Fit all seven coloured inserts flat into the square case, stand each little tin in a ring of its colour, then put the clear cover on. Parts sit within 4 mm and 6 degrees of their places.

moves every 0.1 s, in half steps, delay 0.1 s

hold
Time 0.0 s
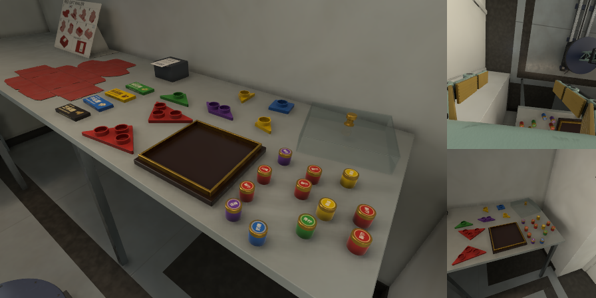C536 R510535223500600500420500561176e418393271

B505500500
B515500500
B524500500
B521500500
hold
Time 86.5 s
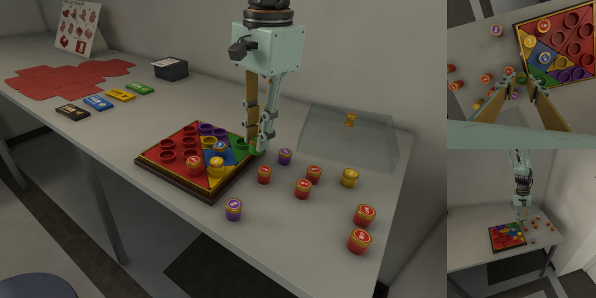C536 R521580379501600498446502584033e445407360

R479512554
R490510527
R496504509
hold
hold
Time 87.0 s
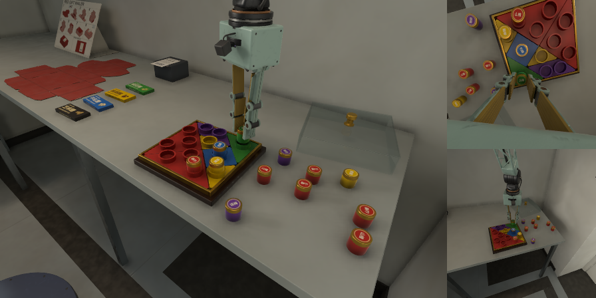C536 R515583393500600499446501584033e443407368

hold
R501504498
R501508498
R501514498
R500516500
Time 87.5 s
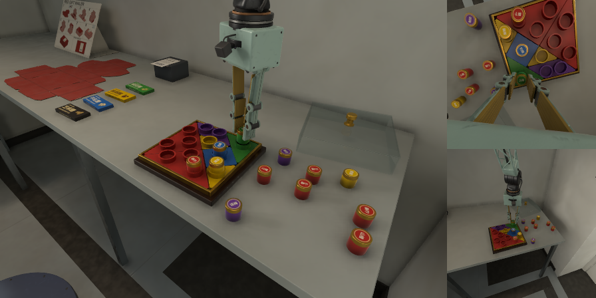C536 R515583392500600500446500584033e444408368

R500516500
R500516500
hold
R500504500
hold
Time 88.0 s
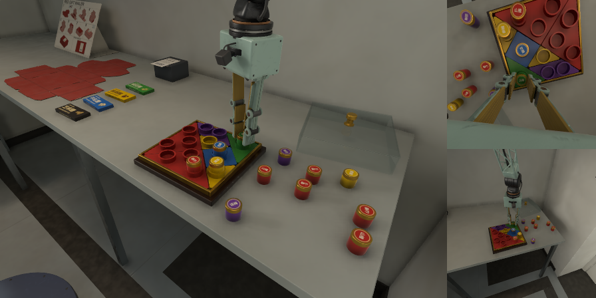C536 R515587392500600500446500584033e446410369

hold
R500502500500500500510
R500502500500500500509
hold
hold
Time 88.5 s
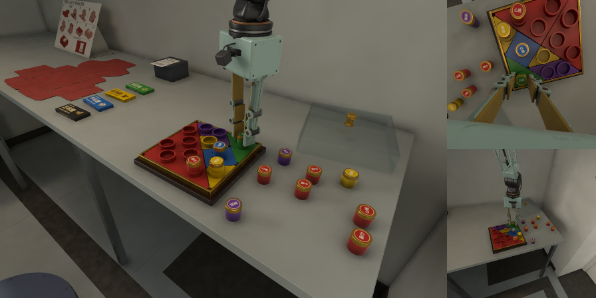C536 R515587392500600500446500584042e446410369

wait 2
R500486500
R500470500
R500462500
R503466500
R515478496
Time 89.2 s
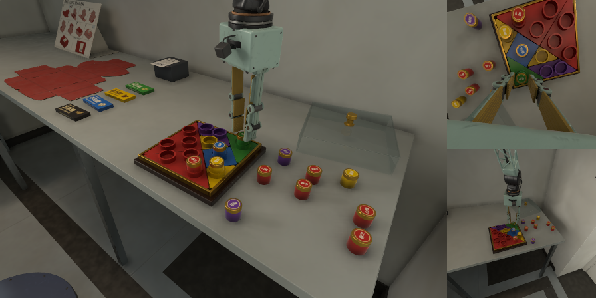C536 R515582392501600500446500584042e443407368

R534492490
R568506480
R596514473
R603526471
R589538476
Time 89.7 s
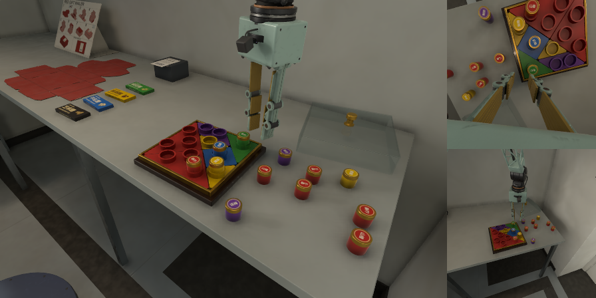C536 R528580388500600500446500584042e449412365

R561534485
R531520491
R511506498
R504502501
hold
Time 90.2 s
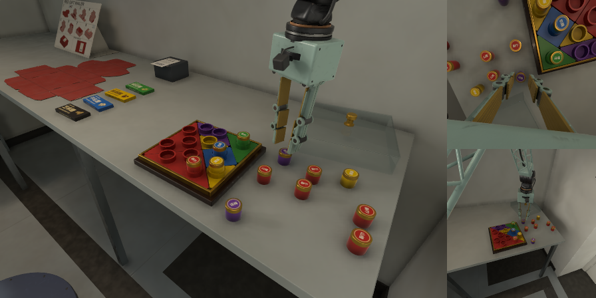C536 R542587384499600500446499584042e458423362

hold
R500516500
R503534500
R503540500
R501528498
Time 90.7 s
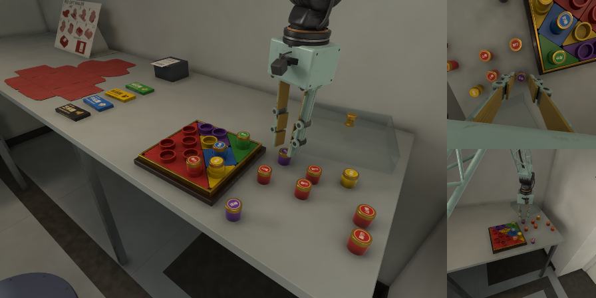C536 R542590384500600500446500584042e459425363

R498514499
hold
hold
hold
R500502500500500500486
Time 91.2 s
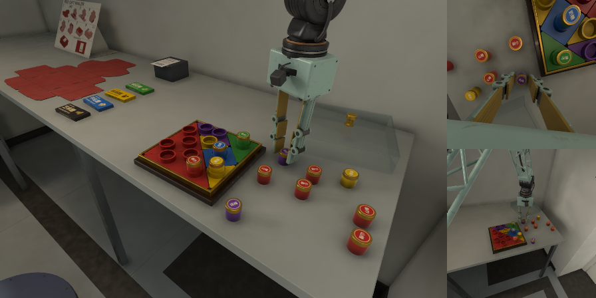C536 R542594384500600500446500584042e461427363

hold
hold
hold
hold
hold
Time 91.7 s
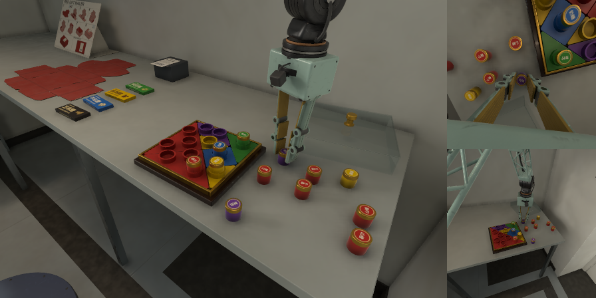C536 R542594384500600500446500584033e461427363

R500498500500500500494
hold
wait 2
R500490500
R499476502
R488448506
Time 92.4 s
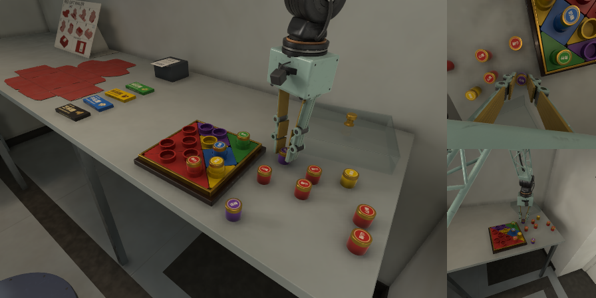C536 R542593384500600500446500584033e460427363

R469428515
R435422529
R405434542
R386458551
R379476555
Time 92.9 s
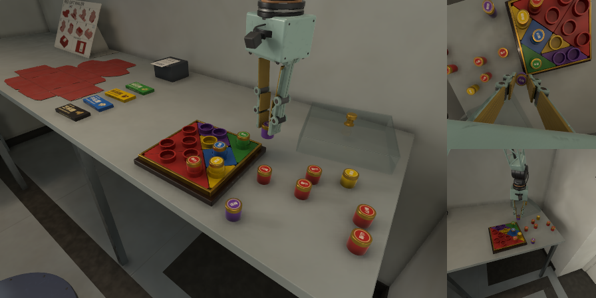C536 R527576391503600500446501584033e447411365

R383498553
R393512549
R419530537
R447540526
R473536513
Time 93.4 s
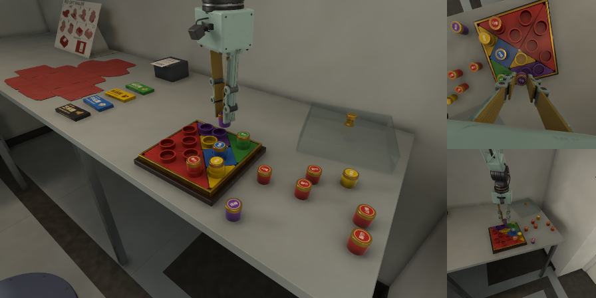C536 R501578404502600499446502584033e434400374

R489522505
hold
hold
hold
R501504498
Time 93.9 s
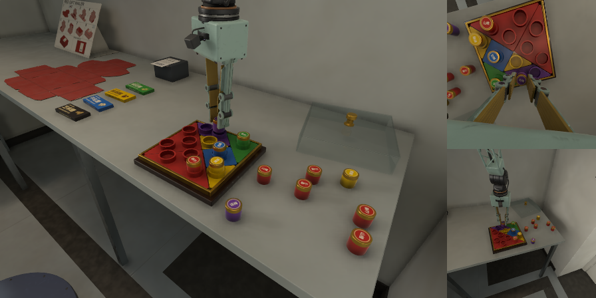C536 R499582405500600500446500584033e435402376

R501508498
R500514500
R500516500
R500516500
R500514500
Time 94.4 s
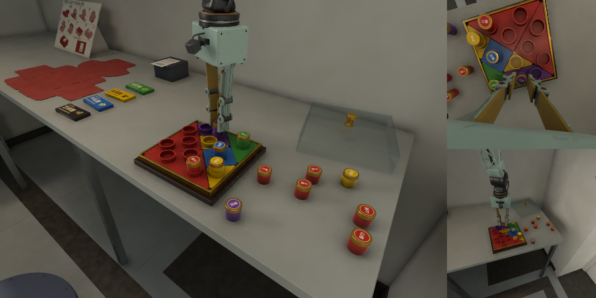C536 R499585404500600500446500584033e437404377

R502510501
R502504501
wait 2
R500500500500500500510
R500500500500500500509
hold
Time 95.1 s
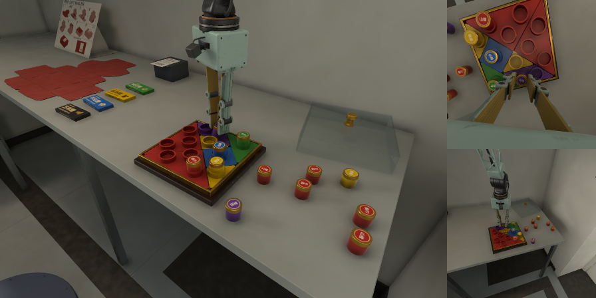C536 R499587405500600500446500584033e438405377

hold
hold
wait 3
R500486500
R500472500
R500462500
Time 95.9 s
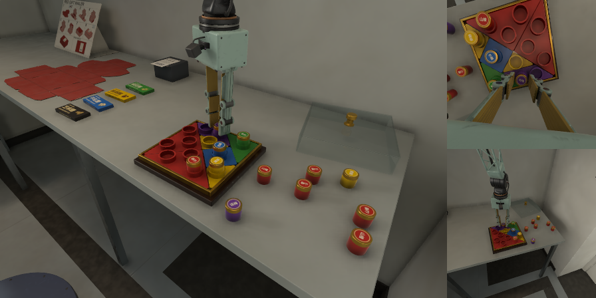C536 R499586405500600500446500584042e437405377

R504468498
R521482488
R545494476
R578500460
R602500448
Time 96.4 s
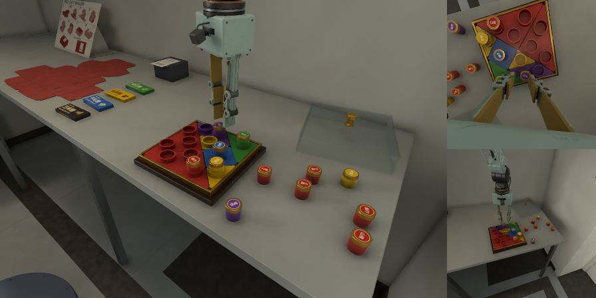C536 R505580401500600500446500584042e438404372

R618500439
R619502438
R622500437
R620502436
R622500437
